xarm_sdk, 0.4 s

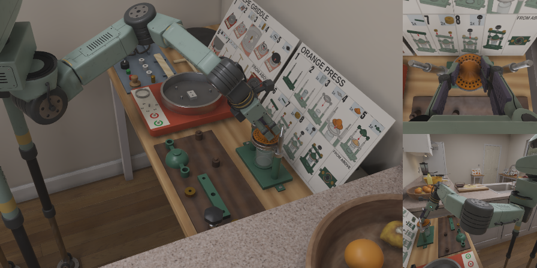R 837 -74 155, 56 16 -82, 27 -96 -1, 41. Base. Camera 529 -994 947, 10 75 -65, 99 -12 1
arm.set_servo_cartesian([837.0, -73.6, 155.1, -179.6, -35.4, 15.5])
arm.set_gripper_position(289)
base.move(0.0, 0.0, 0.0)

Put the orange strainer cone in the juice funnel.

arm.set_servo_cartesian([836.2, -73.3, 148.5, -179.6, -35.3, 15.6])
arm.set_gripper_position(264)
base.move(0.1, 0.0, 0.0)
